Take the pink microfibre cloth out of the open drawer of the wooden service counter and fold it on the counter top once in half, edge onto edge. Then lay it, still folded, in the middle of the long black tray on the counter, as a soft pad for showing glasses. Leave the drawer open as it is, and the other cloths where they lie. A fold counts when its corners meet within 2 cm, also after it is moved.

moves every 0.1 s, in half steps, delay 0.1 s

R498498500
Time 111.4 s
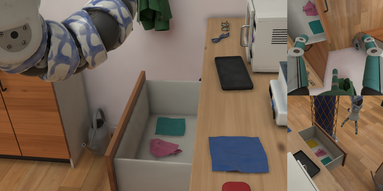C530 R465609591500600500442500581142t500418647i571541647m429541647e471538526

hold
Re502512502
hold
Re501530504
hold
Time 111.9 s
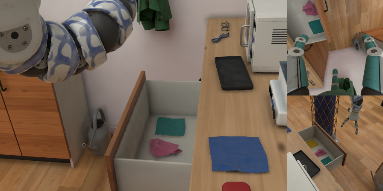C530 R465609591500600500442500581142t500418647i571541647m429541647e471540526

hold
hold
R510514492500504500500t500505500i495497500m505497500
R524530483500508500500t500512500i490494500m510494500
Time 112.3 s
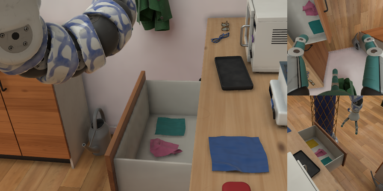C530 R465609591500600500442500581142t500420647i569540647m431540647e471542526

R547558469500516500500t500511500i490494500m510494500
R566578459500522500500t500509499i491495499m509495499
R580596450500528500500t500506500i491495500m509495500
R589606445500532500500t500505500i490495500m510495500
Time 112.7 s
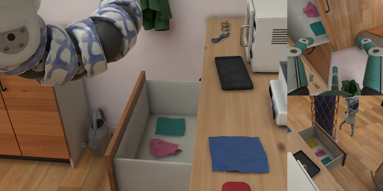C530 R474620586500600500450500587115t500433647i556532647m444532647e477550521

R592614444500532500500t500506500i490494500m510494500
R592616444500532500500t500507500i490494500m510494500
R594616442500532498500t500508500i490494500m510494500
R590612443500532498500t500508500i490494500m510494500
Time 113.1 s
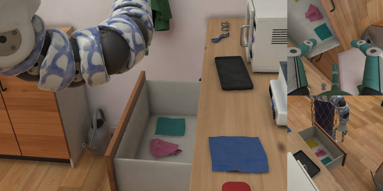C530 R488637578500600499465500594091t500442647i544525647m456525647e487560513

R572592452502526498500t500508500i490494500m510494500
R549566461502520500500t500509500i490494500m510494500
R530546474502514500500t500509500i489494500m511494500
R523538476500512500500t500511500i494497500m506497500
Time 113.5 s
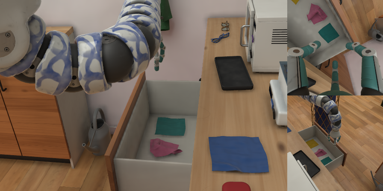C530 R498649572500600500477500597064t500453647i532518647m468518647e493566507

R519536479500510500500t500512500i495497500m505497500
R518534481500508500500t500512500i497498500m503498500
R516534481500508500500t500503499i494497498m506497498
R516532483500508498500t500503500i499499500m501499500
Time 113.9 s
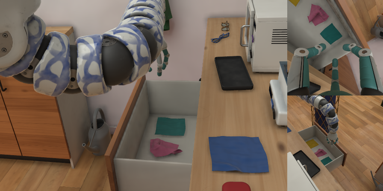C530 R501655569500600500482500598047t500466647i526515646m474515646e495569505

R514532481500510498500t500507498i492495497m508495497
R511530478500510500500t500516496i483490493m517490493
R511532476500510500500t500501500i499500500m501500500
R513530478500510500500t500497502i508505503m492505503
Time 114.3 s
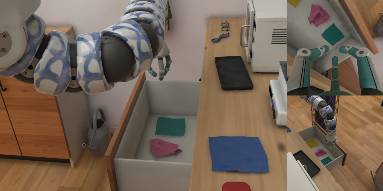C530 R503660566500600500486500599023t500476644i515509643m485509643e496565505

R513532476500510500500e496466511
R511530478500508500500e497482505
R511530478500508500500
R510536471500510498500e488486510
